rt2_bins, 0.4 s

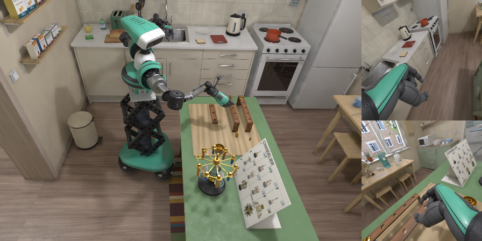R 557 -398 237, 74 16 -65, 20 -98 -1, 19, tips 15 23 125, 15 71 125, 6 43 74, -10 40 66, -21 39 59. L 327 404 380, 13 -22 -97, -87 -50 0, 16, tips 15 -25 124, 15 -69 126, 6 -43 74, -10 -40 66, -22 -39 59. Base. Camera -218 -1558 1278, 24 69 -68, 95 -29 4

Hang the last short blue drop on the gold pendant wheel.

0 181 178 112 129 127 146 204 128 128 128 128 128 128 128 128 128 128 128 128 128 128 128 128 128 128 128 128 128 212 128 128 128 128 128 128 128 128 128 128 128 128 128 128 128 128 128 128
